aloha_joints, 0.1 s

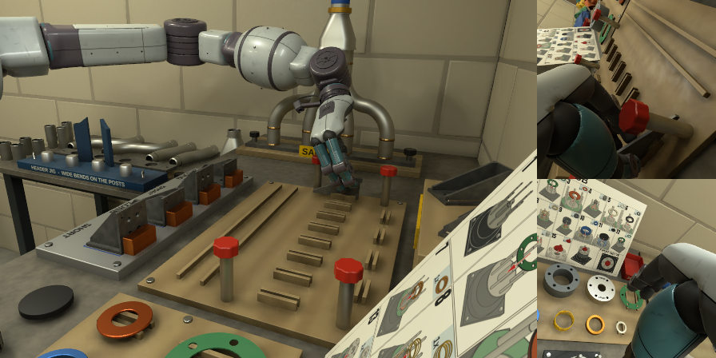R joints 137 34 -72 100 71 -97 63, 774 -60 322, 0 0 -100, 100 -1 0, 119, tips 21 -14 152, 30 130 154, 6 130 155. L joints -35 101 60 75 139 -53 -103, 766 661 41, 47 10 -88, -33 94 -8, 14, tips 21 -41 153, 29 -75 155, 6 -75 154. Torso joints 323. Base. Camera 1164 31 295, -66 68 -33, 71 70 2
[-0.607, 1.760, 1.047, 1.307, 2.434, -0.919, -1.793, 0.12, 0.021, -0.041, 0.153, 0.029, -0.075, 0.155, 0.006, -0.075, 0.154, 2.386, 0.597, -1.259, 1.754, 1.235, -1.696, 1.091, 1.00, 0.021, -0.014, 0.152, 0.030, 0.130, 0.154, 0.006, 0.130, 0.155, 0.323, 0.000, 0.000, 0.000]

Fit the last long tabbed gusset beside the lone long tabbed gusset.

[-0.609, 1.759, 1.048, 1.306, 2.438, -0.919, -1.795, 0.09, 0.021, -0.043, 0.153, 0.029, -0.072, 0.155, 0.005, -0.072, 0.154, 2.386, 0.597, -1.259, 1.754, 1.235, -1.696, 1.091, 1.00, 0.021, -0.014, 0.152, 0.030, 0.130, 0.154, 0.006, 0.130, 0.155, 0.323, 0.000, 0.000, 0.000]
